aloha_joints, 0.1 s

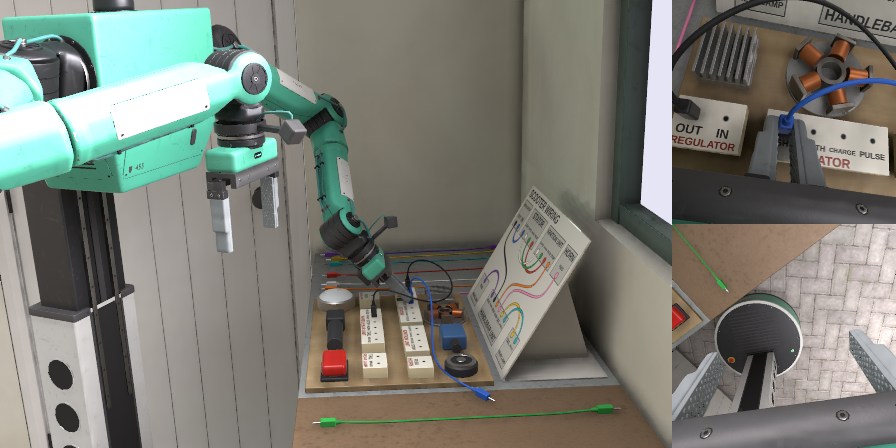R joints 77 57 -73 126 -92 99 -112, 457 -243 376, -1 0 -100, 1 -100 0, 110. L joints 21 64 -76 114 -7 -65 108, 436 394 42, 60 28 -75, 42 -91 0, 11. Torso joints 877. Base. Camera 1026 -1109 671, -43 86 -27, 90 43 -5
[0.358, 1.119, -1.318, 1.993, -0.129, -1.141, 1.878, 0.10, 1.341, 0.997, -1.272, 2.208, -1.607, 1.730, -1.961, 1.00, 0.877, 0.000, 0.000, 0.000]

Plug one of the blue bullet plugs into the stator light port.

[0.359, 1.120, -1.318, 1.995, -0.126, -1.141, 1.876, 0.23, 1.341, 0.997, -1.272, 2.208, -1.608, 1.729, -1.961, 1.00, 0.877, 0.000, 0.000, 0.000]
